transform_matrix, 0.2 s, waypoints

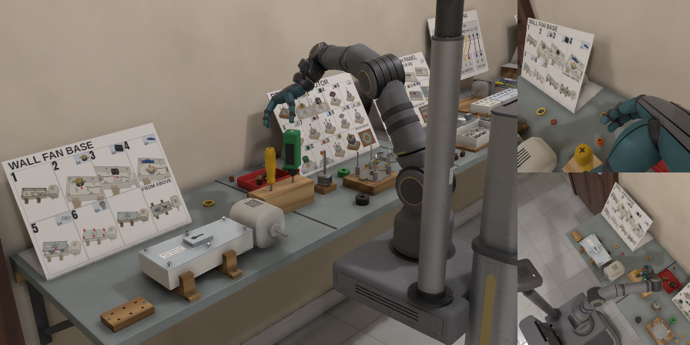R 518 3 265, -34 57 -75, 94 26 -23, 68, tips 13 -1 105, 18 80 105, 3 79 105. Base. Camera -571 1056 703, 70 -62 -36, -68 -73 -5
matrix: -0.065 0.938 -0.340 0.518 0.776 0.262 0.573 0.003 0.627 -0.227 -0.745 0.265; gripper: 0.068; thumb: 0.013 -0.001 0.105; index: 0.018 0.080 0.105; middle: 0.003 0.079 0.105
base: 0.000 0.000 0.000

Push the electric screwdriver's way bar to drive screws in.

matrix: -0.037 0.912 -0.408 0.534 0.714 0.310 0.628 -0.026 0.699 -0.268 -0.663 0.265; index: 0.018 0.079 0.105
base: 0.000 -0.001 0.000
